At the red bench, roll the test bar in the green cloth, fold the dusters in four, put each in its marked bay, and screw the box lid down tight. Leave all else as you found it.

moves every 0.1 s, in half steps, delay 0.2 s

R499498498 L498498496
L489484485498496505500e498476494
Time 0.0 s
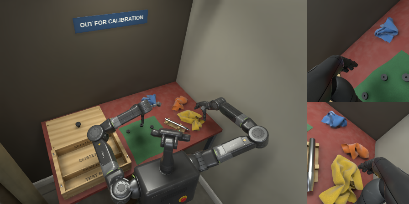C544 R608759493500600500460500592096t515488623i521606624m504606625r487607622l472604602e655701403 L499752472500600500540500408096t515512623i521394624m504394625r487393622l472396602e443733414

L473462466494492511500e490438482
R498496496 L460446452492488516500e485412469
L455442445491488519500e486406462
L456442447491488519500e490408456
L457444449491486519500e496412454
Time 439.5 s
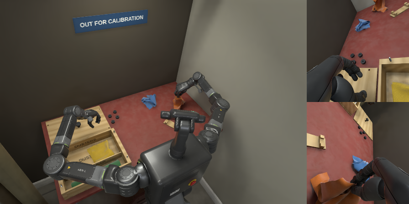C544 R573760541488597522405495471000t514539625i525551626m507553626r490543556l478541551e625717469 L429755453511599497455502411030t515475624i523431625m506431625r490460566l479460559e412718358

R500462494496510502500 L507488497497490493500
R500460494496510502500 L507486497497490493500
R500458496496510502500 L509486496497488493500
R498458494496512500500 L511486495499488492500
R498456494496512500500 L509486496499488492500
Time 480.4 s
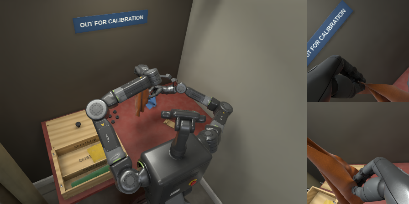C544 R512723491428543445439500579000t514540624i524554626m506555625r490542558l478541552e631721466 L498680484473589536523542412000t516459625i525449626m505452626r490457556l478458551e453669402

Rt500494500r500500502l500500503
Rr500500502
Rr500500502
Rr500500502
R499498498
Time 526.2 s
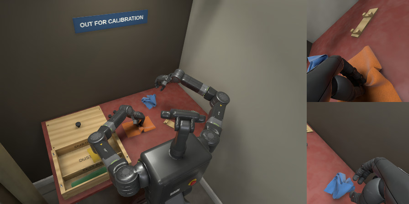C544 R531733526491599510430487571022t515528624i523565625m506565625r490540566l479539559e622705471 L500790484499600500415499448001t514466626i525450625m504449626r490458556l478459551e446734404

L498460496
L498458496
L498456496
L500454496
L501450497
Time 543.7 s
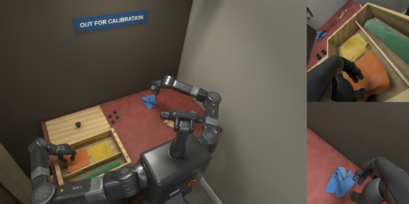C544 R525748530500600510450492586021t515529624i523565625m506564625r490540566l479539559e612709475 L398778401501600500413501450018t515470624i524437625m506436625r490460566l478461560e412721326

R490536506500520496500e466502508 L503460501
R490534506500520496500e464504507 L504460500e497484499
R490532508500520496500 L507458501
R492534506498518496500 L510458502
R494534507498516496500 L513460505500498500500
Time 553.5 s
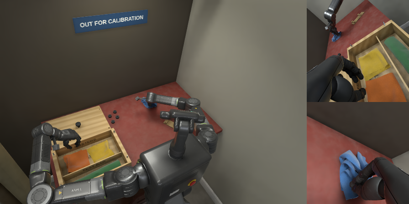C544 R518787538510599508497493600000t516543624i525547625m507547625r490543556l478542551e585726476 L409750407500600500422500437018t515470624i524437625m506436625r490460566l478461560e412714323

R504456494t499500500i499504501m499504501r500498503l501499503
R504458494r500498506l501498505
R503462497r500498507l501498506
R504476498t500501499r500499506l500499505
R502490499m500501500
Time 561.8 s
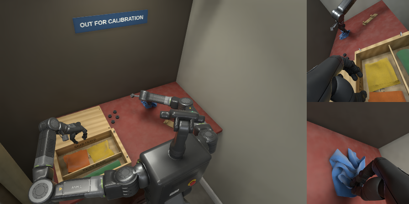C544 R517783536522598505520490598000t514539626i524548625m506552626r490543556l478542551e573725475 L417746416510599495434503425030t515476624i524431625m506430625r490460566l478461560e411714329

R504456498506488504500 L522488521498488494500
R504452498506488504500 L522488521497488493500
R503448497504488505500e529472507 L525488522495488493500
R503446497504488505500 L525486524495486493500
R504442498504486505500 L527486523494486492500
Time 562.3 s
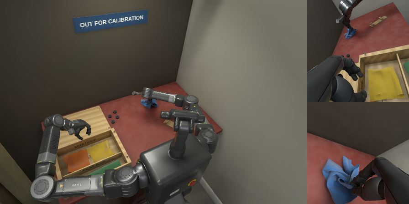C544 R517772536518598512510487599000t514539626i524548625m506552626r490543556l478542551e580721477 L423744422517598493443504418030t515476624i524431625m506430625r490460566l478461560e410715333

R503440497504486505500 L525486522496486491500
R503436497506488504500 L526488521497486493500
R502436495506486504500 L527486523497486493500
R505434496506486504500 L527486523494486492500
R505434496504486505500e526470500 L527486523494486492500e499492518
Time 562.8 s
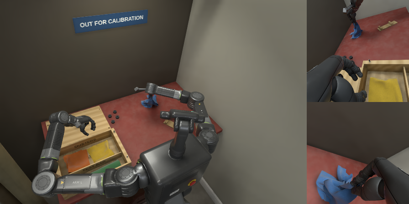C544 R517757536512598518499482598000t514539626i524548625m506552626r490543556l478542551e587714478 L429741428525597491454504411030t515476624i524431625m506430625r490460566l478461560e410715337

R504432494504486505500e526468500 L527488523494486492500
R505432491504486505500 L529486523496484491500
R505434491506488504500 L531488522496484491500
R505432491507488506500 L528486521496484491500
R504436490505486507500 L528488521494484492500
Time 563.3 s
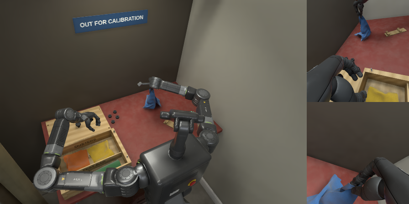C544 R518740535506597523487477597000t514539626i524548625m506552626r490543556l478542551e594707478 L436738434534594491466503406030t515476624i524431625m506430625r490460566l478461560e410714342

R506436489505486507500 L528488521496484491500
R505438487504486505500e520478496 L530488520498484490500
R505440487504486505500e524476494 L529488518499484487500
R505440485505486507500 L531488517501484487500
R506442482507486506500 L530490515505484485500
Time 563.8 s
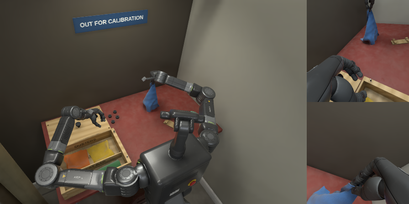C544 R518724533498596528477472593000t514539626i524547625m506552626r490543556l478542551e600702477 L444735440543590493480502402030t515476624i524431625m506430625r490460566l478461560e410714345

R507444482506488504500 L530488514505484485500
R507444480504488505500 L528488514505482485500
R505448481504486505500 L530490514505482485500
R504450479505486507500 L531490513505482485500
R505452476505486507500 L531490511505484485500
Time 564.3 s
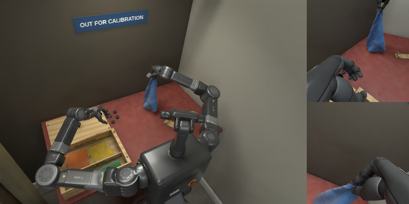C544 R519710528490594532468466589000t514539626i524547625m506552626r490543556l478542551e605698476 L451732445555584503496506400030t515476624i524431625m506430625r490460566l478461560e410715345

R506452474504488505500 L531490511503484486500
R504456474503492501500e510478494 L531492511503484486500
R504458472503492501500 L531490511505484485500e499494498
R504460474503492501500 L528492510505484485500
R504462472503492501500 L527490508505484487500
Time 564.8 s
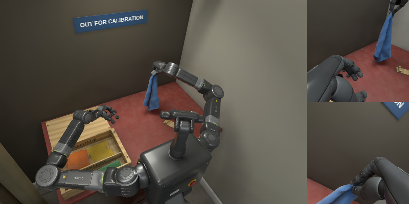C544 R519698523484592534460462583000t514539626i524547625m506551626r490543556l478542551e609695475 L460730449564575514511508401030t515476624i524431625m506430625r490460566l478461560e410716345

R504466472503494501500 L530492509503484486500
R505468472503494501500 L530492509503484486500
R505470472501494502500 L531492507503484486500
R505472472501494502500 L528494505503486488500
R504474472503494501500 L528494505503486488500
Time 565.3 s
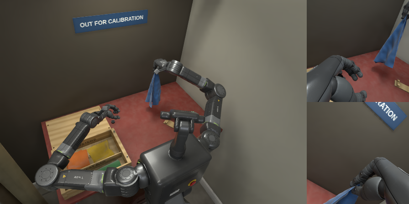C544 R520689516480592535455460580000t514539626i524547625m506551626r490543556l478542551e611691473 L467728452570566526527509404030t515476624i524431625m506430625r490460566l478461560e410715345

R504478472503494501500 L526494506503486488500
R504482472503494501500 L526492506503486488500
R506482474 L526494506503486488500
R505484476500496500500 L528494505503486488500
R506486478 L528494504502486490500
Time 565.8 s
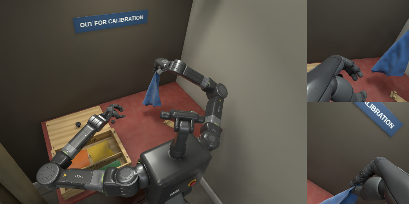C544 R521684509478591536452458577000t514539626i524547625m506551626r490543556l478542551e613689472 L474726454573557536539508408030t515476624i524431625m506430625r490460566l478461560e410716346

R506488478 L524494505502488490500
R506490478 L524494505502488490500
R505490481500498500500 L523494503502488488500e505514517
R505492481 L523494503502488490500
R505492481 L520494502502490490500
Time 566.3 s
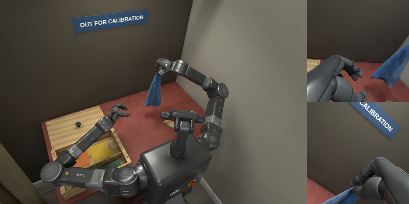C544 R522681504477591535451458576000t514539626i524547625m506551626r490543556l478542551e613688472 L480725457574549546550505414030t515476624i524431625m506430625r490460566l478461560e411721351

R506494482 L520496502502490490500
R506492482500498500500 L520494502502490490500
R504494483 L520494502503490492500
R505494485 L519496503503490492500
R505494485 L517496504501492493500
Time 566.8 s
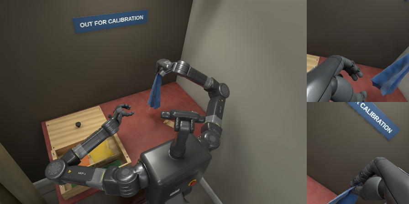C544 R523680500477591535449458575000t514539626i524547625m506551626r490543556l478542551e615687471 L485723458573542554559502419030t515476624i524431625m506430625r490460566l478461560e413726356

R503496486500498500500 L514496503501492493500
R502496490 L509496501
hold
L501498497
R498498496
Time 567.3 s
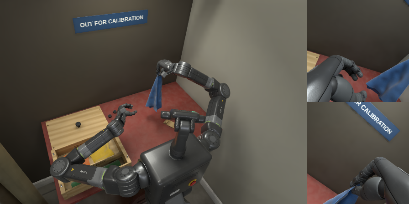C544 R524679498476591535449458575000t514539626i524547625m506551626r490543556l478542551e615687471 L489723459571537559564500423030t515476624i524431625m506430625r490460566l478461560e415730361

hold
hold
hold
R498498496 L500498496
hold
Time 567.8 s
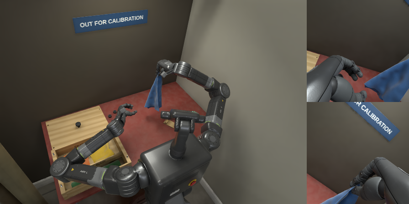C544 R524679497476591535449458575000t514539626i524547625m506551626r490543556l478542551e615686471 L489723459572537559564500423030t515476624i524431625m506430625r490460566l478461560e415730361

hold
L499500498
hold
hold
hold
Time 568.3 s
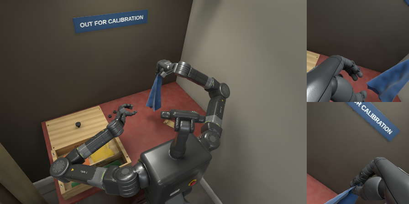C544 R523679497476591535449458575000t514539626i524547625m506551626r490543556l478542551e615686471 L489723459572537559564500423030t515476624i524431625m506430625r490460566l478461560e415730361

hold
hold
hold
hold
hold
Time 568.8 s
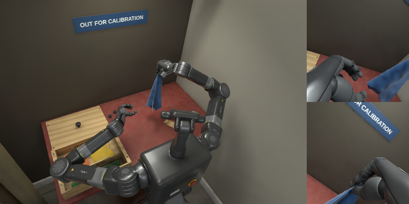C544 R523679497476591535449458575000t514539626i524547625m506551626r490543556l478542551e615686471 L488723459572537559564500423030t515476624i524431625m506430625r490460566l478461560e415730361

hold
hold
hold
hold
hold
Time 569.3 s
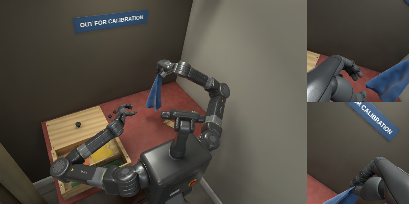C544 R523679497476591535449458575000t514539626i524547625m506551626r490543556l478542551e615686471 L488723459572537559564500423030t515476624i524431625m506430625r490460566l478461560e415730361

hold
hold
hold
hold
hold
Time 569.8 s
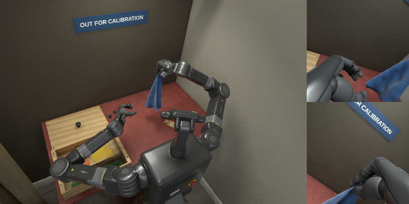C544 R523679497476591535449458575000t514539626i524547625m506551626r490543556l478542551e615686471 L488723459572537559564500423030t515476624i524431625m506430625r490460566l478461560e415730361

hold
hold
hold
hold
hold
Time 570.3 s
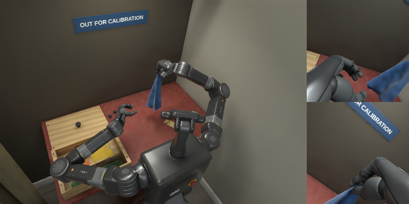C544 R523679497476591535449458575000t514539626i524547625m506551626r490543556l478542551e615686471 L488723459572537559564500423030t515476624i524431625m506430625r490460566l478461560e415730361

hold
hold
hold
hold
hold
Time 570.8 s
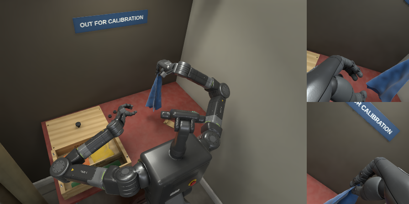C544 R523679497476591535449458575000t514539626i524547625m506551626r490543556l478542551e615686471 L488723459572537559564500423030t515476624i524431625m506430625r490460566l478461560e415730361

hold
hold
hold
hold
hold
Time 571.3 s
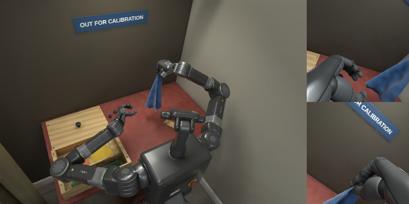C544 R523679497476591535449458575000t514539626i524547625m506551626r490543556l478542551e615686471 L488723459572537559564500423030t515476624i524431625m506430625r490460566l478461560e415730361

hold
hold
R500496500500504500500 L504498500500496500500
R499494503500506500500 L508498503500494500500
R498494505500508500500 L511498506502492499500
R499494507500508500500 L512498508502490499500
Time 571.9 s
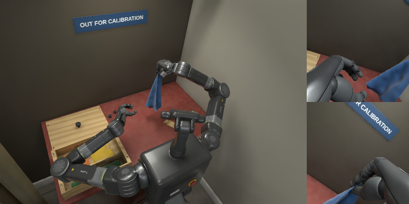C544 R523679498477591535450458576000t514539626i524547625m506551626r490543556l478542551e615686471 L489723459571537560565500424030t515476624i524431625m506430625r490460566l478461560e416730361

R499492507500510500500 L515498509500488500500
R499492507500510500500 L515498509500488500500e513506536
R499492509500512500500 L515500509500488500500e516506537
R499492509503512501500 L515500511502488499500e518508538
R498490510503512501500 L518498512502486499500e524512542
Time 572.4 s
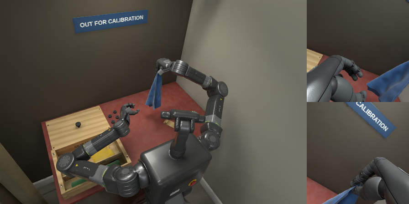C544 R523678500480591536456458580000t514539626i524547625m506551626r490543556l478542551e612684471 L492723462565537567572500430030t515476624i524431625m506430625r490460566l478461560e419733369

R498490510500512500500 L517498510500484500500
R498490510500514500500 L520500511500484500500
R498492510500514500500 L520500511502484499500
R496490510500514500500 L521500513502484499500
R498488512502514499500 L518498512500484500500
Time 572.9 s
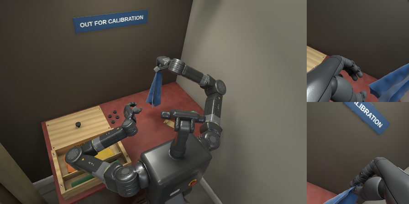C544 R522676504484591539466458584000t514539626i524547625m506551626r490543556l478542551e608682472 L496723466556536575580500440030t515476624i524431625m506430625r490460566l478461560e425736380

R496490510502514499500 L519498514500484500500
R498490512500516500500 L520498511502484499500
R496490510500514500500e483484496 L520500511502484499500e535500542
R498490510500514500500 L518500512500484500500
R498490510502514499500 L518498512500486500500
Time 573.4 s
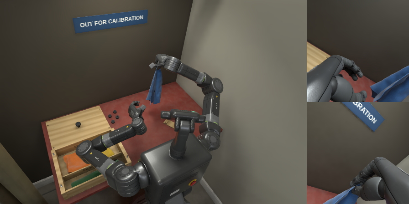C544 R522674507489591540477458588000t514539626i524547625m506551626r490543556l478542551e602679472 L501724470545535582588500452030t515476624i524431625m506430625r490460566l478461560e434738391

R496490510502514499500 L518498512502486499500
R496492510500512500500 L518498512502486499500
R495490509500512500500 L517500510500486500500
R497490508500512500500 L515498509500486500500
R498492505502510499500 L515498509502488499500
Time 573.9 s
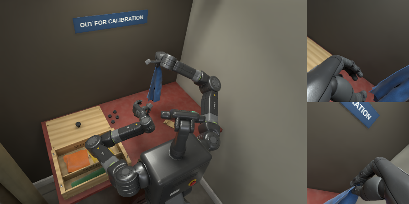C544 R521673511494591542487458590000t514539626i524547625m506551626r490543556l478542551e598676471 L505724474534535587593500464030t515476624i524431625m506430625r490460566l478461560e444738400

R498492505503510501500 L514498507502490499500
R496492506501510502500 L513500505500490500500
R496494506500508500500 L510498504500490500500e522492517
R497494503499506498500 L509498505500492500500
R498494501500504500500
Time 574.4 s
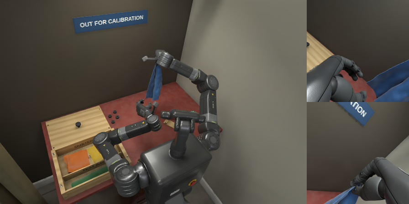C544 R521671514497591542496458591000t514539626i524547625m506551626r490543556l478542551e594674471 L508724477525534591596500474030t515476624i524431625m506430625r490460566l478461560e452738406

L502498499502498499500
hold
L498498496500500500500
L498498496
hold
hold
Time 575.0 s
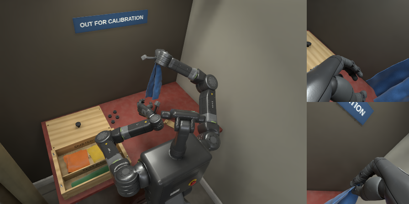C544 R521671515499591542498458591000t514539626i524547625m506551626r490543556l478542551e592674471 L509724478522534591597500477030t515476624i524431625m506430625r490460566l478461560e455737408

hold
hold
hold
L494498502500502500500
L490500506502504499500
L488500512502506499500
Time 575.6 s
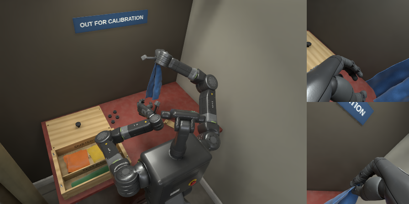C544 R521671515499591542498458591000t514539626i524547625m506551626r490543556l478542551e592674471 L509724478522534591597500476030t515476624i524431625m506430625r490460566l478461560e455737408

R498498496 L488500512502508499500
L487502514502508499500
L487502516502508499500
L488502518502510499500e477496488
L488502518502510499500
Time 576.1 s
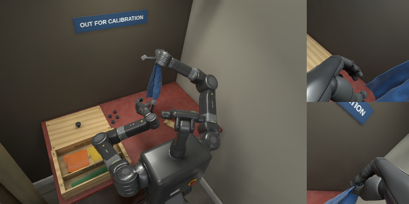C544 R521671515499591542498458591000t514539626i524547625m506551626r490543556l478542551e592674471 L506725482528533590596500471030t515476624i524431625m506430625r490460566l478461560e451738405

L488502518502512499500
L493502518502512499500
L495502519502508499500
L500502520502504499500
L503502518
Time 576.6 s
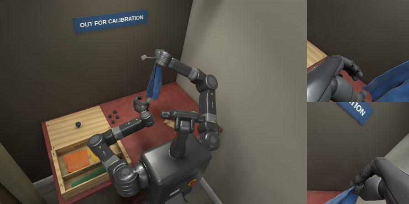C544 R521671515499591542498458591000t514539626i524547625m506551626r490543556l478542551e592674471 L505726488537531588592500461030t515476624i524431625m506430625r490460566l478461560e446738402

L505500517
L507500517
L508500514e506492508
L507500512
L508500510
